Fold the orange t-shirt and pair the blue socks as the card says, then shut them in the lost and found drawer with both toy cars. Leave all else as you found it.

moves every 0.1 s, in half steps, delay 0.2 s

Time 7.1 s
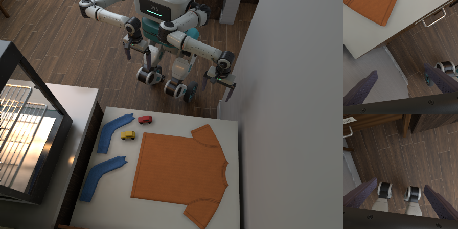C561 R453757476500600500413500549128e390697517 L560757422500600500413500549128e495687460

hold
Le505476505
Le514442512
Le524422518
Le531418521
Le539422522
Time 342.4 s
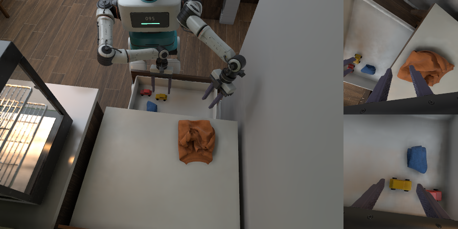C561 R485794454497595468401502515082e418714451 L546747401466593486557508418047e518669465

R506446479501514492500 L501506496511472504497
R505450474503516494500 L501506496509470504500
R507454473503516494495 L501506494509470504500
R509460475501514492500 L501506494511470504500
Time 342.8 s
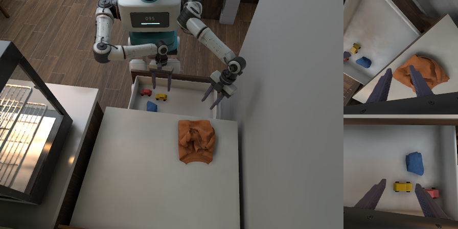C561 R486784450499595470403507525079e415710450 L546748400467593486571515432047e519671464

R507464475502516490500 L501506494511470504500
R506470477504516491500 L501506496509470504500
R509472475504516489495 L503504496509470504500
R511474476505516487500 L503506494509470504500
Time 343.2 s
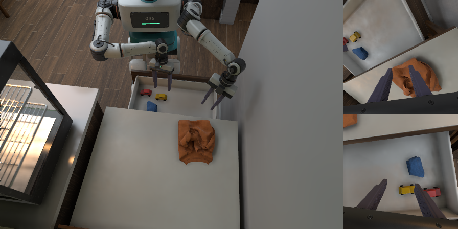C561 R488774444502596472408512538074e413706450 L546749399467593486586523454044e518673463

R511474476507516487500 L501506494509470504500
R511476476506516489500 L501506494509470504500
R511476474504516489495 L503506494511470504500
R513476474505516487500 L503508494511470504500
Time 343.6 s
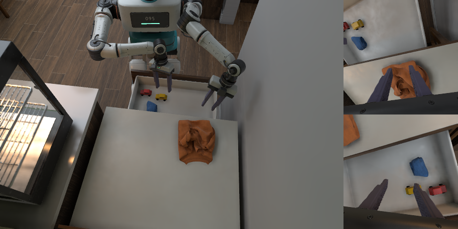C561 R490769438507597476415519550069e410705450 L546751398468593485593529477044e518674463

R511478472507516487500 L503508494509470504497
R511478472507516487500 L503506494509470504500
R513480472504516489495 L503506494509470504500
R513482472504516489500 L503506494509470504500
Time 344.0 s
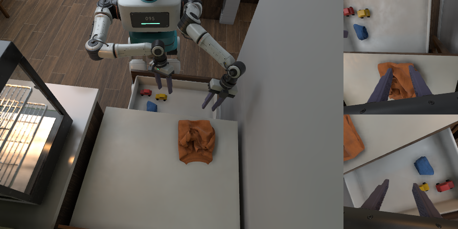C561 R493764432514597479424524561064e409705450 L547752397468594485595533501041e519676462

R514482470505516487500 L501508494509470504500
R512482470507516487500 L501508494511470504500
R512486470507516487495 L503508494511472504500
R514488470505516487500 L503508494509472504500
